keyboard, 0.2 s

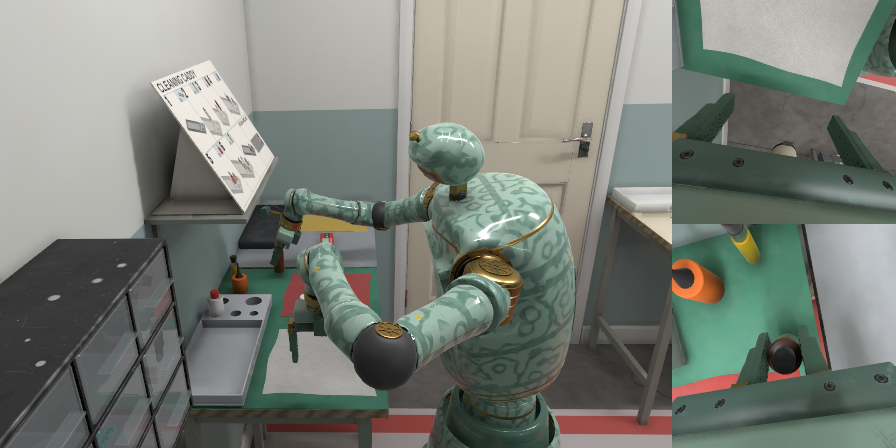R -210 728 1470, -41 91 3, 3 -2 100, 32. L -40 663 887, 0 100 1, 100 0 -3, 110. Base. Camera 788, -1 39 92, 100 3 0

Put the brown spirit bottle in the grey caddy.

R> a9 r21 s19 x6
